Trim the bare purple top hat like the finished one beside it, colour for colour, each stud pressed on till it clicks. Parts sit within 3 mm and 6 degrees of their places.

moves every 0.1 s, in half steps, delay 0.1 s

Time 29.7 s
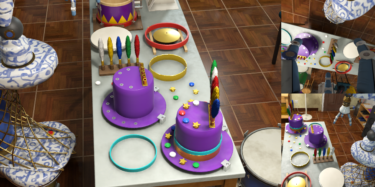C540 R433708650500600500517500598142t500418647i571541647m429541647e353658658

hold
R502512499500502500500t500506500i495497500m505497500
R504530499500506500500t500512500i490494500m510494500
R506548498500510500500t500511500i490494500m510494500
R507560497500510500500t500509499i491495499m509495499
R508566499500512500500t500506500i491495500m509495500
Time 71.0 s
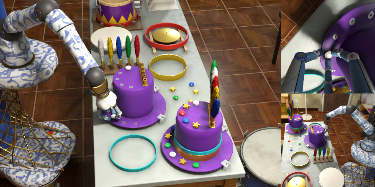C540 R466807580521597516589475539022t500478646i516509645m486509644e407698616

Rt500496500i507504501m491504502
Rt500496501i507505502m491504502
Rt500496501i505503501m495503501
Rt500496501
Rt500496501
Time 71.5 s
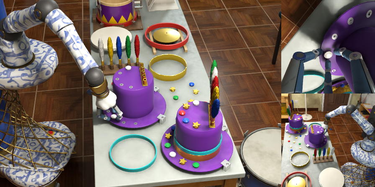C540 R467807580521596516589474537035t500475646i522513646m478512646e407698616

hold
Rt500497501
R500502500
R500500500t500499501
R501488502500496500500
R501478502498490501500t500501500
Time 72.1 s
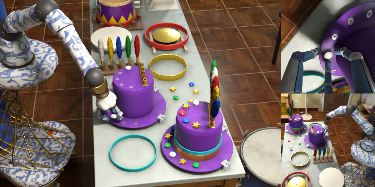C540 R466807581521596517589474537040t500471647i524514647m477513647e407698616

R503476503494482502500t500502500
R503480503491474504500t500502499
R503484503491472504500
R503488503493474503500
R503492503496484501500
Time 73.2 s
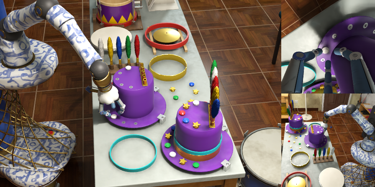C540 R467801582515598514578479560036t500474646i523513647m478513647e407696618

Rt500505500i495498500m504498500
Ri495498500m504498500
Rt500505500i495498500m505498500
Rt500505500i495497500m505498500
Ri495497500m505497500
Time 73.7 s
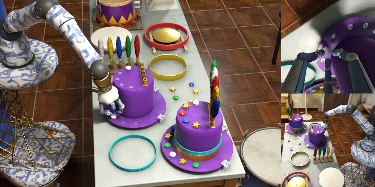C540 R467801581515598514578479559020t500482646i516509647m484509647e407696618

Rt500505500i495497500m504497500
Rt500505500i495497500m505497500
Rt500505500i495497500m505497500
Rt500505500i495497500m505497500
Rt500505500i495497499m505497499
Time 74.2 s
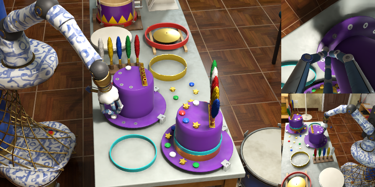C540 R467801581515598514578479559005t500490646i509505647m491505647e407696618

R500502500t500505500m504498499
R500508500t500503498i495497497m505497497
R500516500t500504498i493496497m507496497
R500518500
R500518500
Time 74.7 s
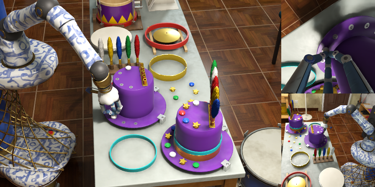C540 R467802581515598514578479559000t500493647i507504647m493504647e407697618

R500522500t500511494i484490490m516491490
R501526502t500527481i465479466m535479466
R503526501501500502500t500532473i459475452m541475452
Rt500528478i462477459m538477460
Rt500525482i466479466m534480467
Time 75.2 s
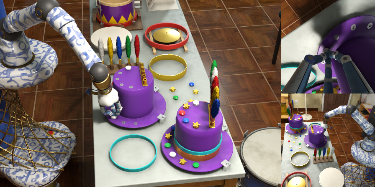C540 R467804581516598514578479559000t500496645i505504647m494504647e408698618

Rt500521486i470481473m531482473
R499524503t500517489i474483478m527484478
R499526503t500514492i479485484m522487484
R499528503t500510495i483488488m517489488
Rt500505498i488491493m512492493
Rt500502499i492492495m508493495
hold
Rt500502500
hold
R499516503
R501504502
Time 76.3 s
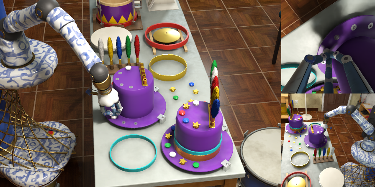C540 R467804581516598514578479559000t500497644i506507648m494506647e408698617

R501494502
R499488503t500503499i490491494m510492494
R497490499497498503500t500505497i489492493m511492493
R497494497496498506500
R499498496497498503500t500500498i495496495m505497495
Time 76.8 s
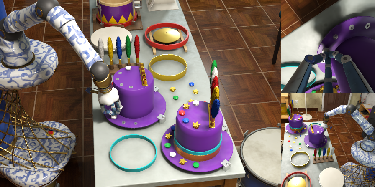C540 R467802581514598513578481560000t500495646i506505648m493504647e407697618

Rt500488500i508503498m493504498
Rt500480500i516508499m484509499
Rt500481501i516509500
Rm488507501
hold
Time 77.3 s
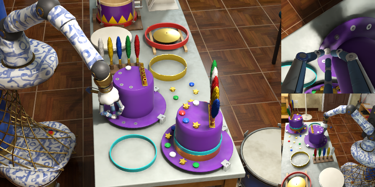C540 R467802581512598512577483561019t500481646i514508646m485509646e408697619

hold
R500502500
R500510500
R500518500
R500522500
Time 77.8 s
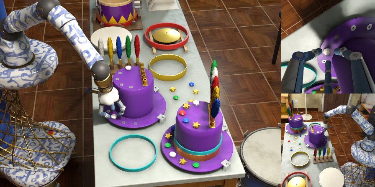C540 R467803581512598512577483561037t500473646i523513646m477514646e408697619

R498520501
R498512501
hold
hold
R500500500t500502500i498499500m502499500
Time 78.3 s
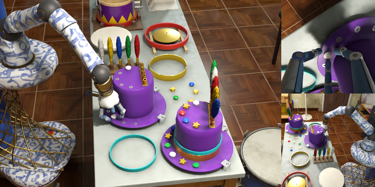C540 R467807581512598512577483561038t500473646i523513646m477514646e409699618

Rt500508500i493496500m507496500
Rt500511500i490494500m510494500
Rt500511500i490494500m510494500
Rt500503498i495497497m505497497
Rt500516490i481489486m519489486
Rt500530479i466480469m534480469
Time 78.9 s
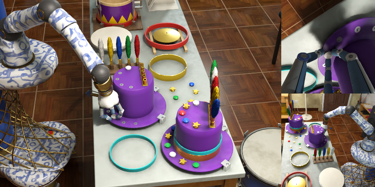C540 R466807581512599512578483561023t500480648i516509648m484510647e409699618

Rt500539471i459476457m541477457
Rt500537473i464479466m536479466
Rt500530478i464479463m537479463
Ri463478462m537478462
R503504501501508502500t500527481i463478461m537478461
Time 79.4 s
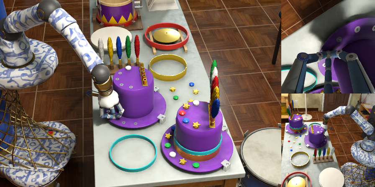C540 R466807581512599512578483561012t500488641i512508644m487508644e409699618

R503504501503516503500t500527480i462478460m538478460
R503504501503520503500
R501504502503520501500
R501504504501514502500
hold
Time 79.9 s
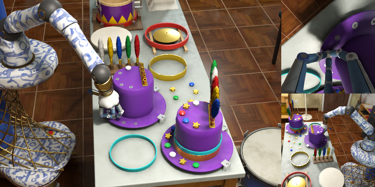C540 R467806580512599512585483550011t500488641i514506644m489509643e409699619

hold
Rm535477462
Rt500519488i468484473m528482474
Rt500502500i488495493m508493494
Rt500489505i505505502m491503503
Rt500486506i508507503m488504504
R501506502502500499500t500485506i510509503m487506504
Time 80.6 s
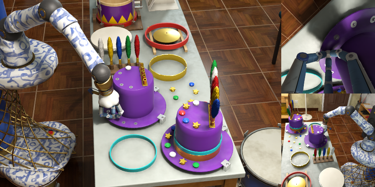C540 R467806581512599511586484548015t500485643i514507644m487508644e410699619

Rt500488504i507505502m492504502
Rt500493502i502501500m498501500
R498504501500498500500
R498502501499488498500t500499501
R500498500499478496500t500502500
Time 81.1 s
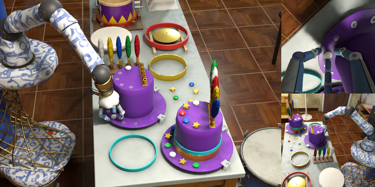C540 R467807581512599512585483549038t500471648i522513647m477513647e410700619

R500498500496470495500t500503499m501500500e499498496
R500500500496466495500
R500500500495466493500t500502499
R499500498495466493500t500502499
R500498500496468495500
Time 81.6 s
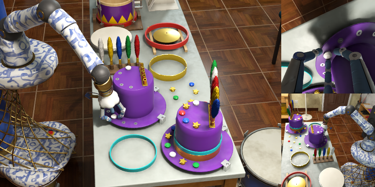C540 R467807581513598513569482570035t500474647i522513646m478513647e408699617

R501500502499472496500
R500502500499484496500
R500504500
R500502500500500500500
Rt500500501
